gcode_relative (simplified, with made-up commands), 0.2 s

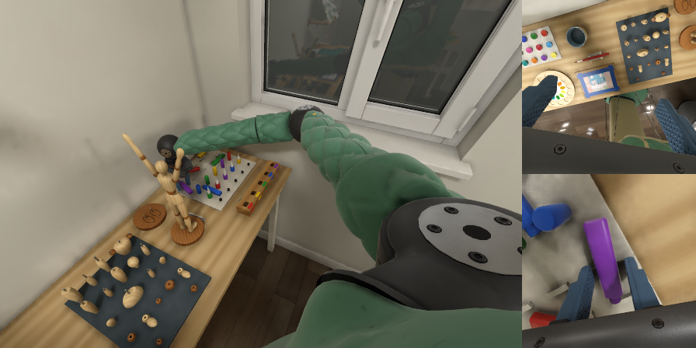R 853 -171 812, 0 0 -100, -18 98 0, 35. L 563 310 1410, 0 0 -100, 0 -100 0, 110. Base. Head -37 43. Camera 130 -47 1510, 58 -43 -69, -60 -80 1

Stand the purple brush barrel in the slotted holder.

T1 G91 G1 X0.3 Y0.0 Z-0.3 A0.0 B0.0 C0.0 S18.4
